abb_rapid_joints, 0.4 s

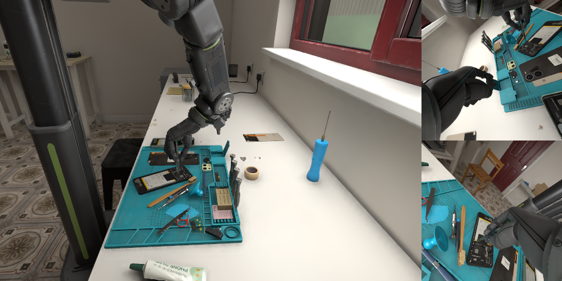R joints 55 46 -117 82 -81 67 36, 260 -294 833, -7 -1 -100, -100 5 7, 0, tips 11 34 104, 20 43 105, 5 48 105, -9 36 47, -18 35 43. L joints 58 -2 -120 53 113 -18 -44, 421 -119 842, -6 0 -100, -13 99 1, 0, tips 28 -65 79, 24 -89 104, 5 -33 54, -8 -32 49, -18 -31 46. Torso joints 924. Base. Camera 189 -866 1180, 25 86 -45, 96 -26 2
T_ROB_R: MoveAbsJ [55.4,45.7,-117.4,82.3,-80.8,67.3,36.4], vmax, fine, tool0;
T_ROB_R: g_MoveTo 0.0;
T_ROB_R: Set_thumb [10.9,33.6,103.7];
T_ROB_R: Set_index [20.1,43.0,105.1];
T_ROB_R: Set_middle [5.3,48.4,104.9];
T_ROB_R: Set_ring [-8.9,36.1,47.0];
T_ROB_R: Set_little [-18.4,34.9,43.1];
T_ROB_L: MoveAbsJ [58.4,-2.3,-120.0,53.0,113.2,-18.3,-44.5], vmax, fine, tool0;
T_ROB_L: g_MoveTo 0.0;
T_ROB_L: Set_thumb [27.7,-65.2,79.1];
T_ROB_L: Set_index [23.6,-89.1,104.2];
T_ROB_L: Set_middle [4.6,-33.4,53.7];
T_ROB_L: Set_ring [-7.9,-31.7,49.4];
T_ROB_L: Set_little [-18.2,-31.3,46.2];
Set_torso [924.0];
Set_base [0.0,0.0,0.0];

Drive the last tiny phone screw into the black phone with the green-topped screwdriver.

T_ROB_R: MoveAbsJ [53.1,48.8,-114.2,80.9,-75.0,63.7,39.6], vmax, fine, tool0;
T_ROB_R: Set_thumb [13.1,39.3,101.8];
T_ROB_R: Set_index [19.9,43.3,104.7];
T_ROB_R: Set_middle [5.3,41.7,102.4];
T_ROB_R: Set_ring [-9.1,36.2,46.7];
T_ROB_R: Set_little [-18.0,34.9,43.2];
T_ROB_L: MoveAbsJ [58.4,-2.3,-120.0,53.0,113.3,-18.4,-44.5], vmax, fine, tool0;
T_ROB_L: Set_thumb [27.7,-65.3,78.9];
T_ROB_L: Set_index [24.0,-92.3,102.3];
T_ROB_L: Set_middle [4.6,-33.4,53.6];
T_ROB_L: Set_ring [-7.9,-31.8,49.3];
T_ROB_L: Set_little [-18.1,-31.3,46.1];
